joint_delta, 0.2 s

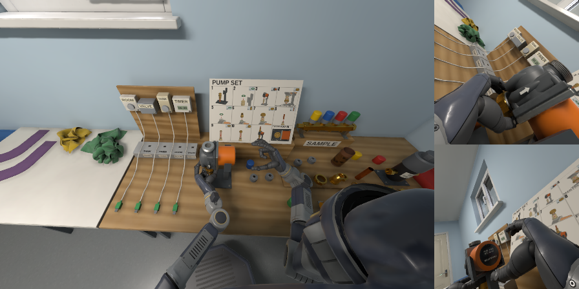R joints 90 12 -54 70 126 -91 -52, 422 -265 201, 27 96 0, 68 -19 71, 89, tips 15 -5 124, 24 99 125, 6 98 126, -10 40 66, -21 39 59. L joints 72 -10 -123 74 76 57 12, 473 -78 137, 84 -55 -1, -54 -84 1, 50, tips 15 -15 124, 24 -79 126, 5 -79 125, -10 -42 57, -22 -41 51. Torso joints 685. Base. Head -14 49. Camera 109 -22 693, 64 -16 -75, -25 -97 0

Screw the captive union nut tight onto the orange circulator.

R502497500503497499501499t500500500i500500500m500500500r500500500l500500500 L519446506456451554509485t501473495i499514498m501514497r500500500l500499499 B500500500
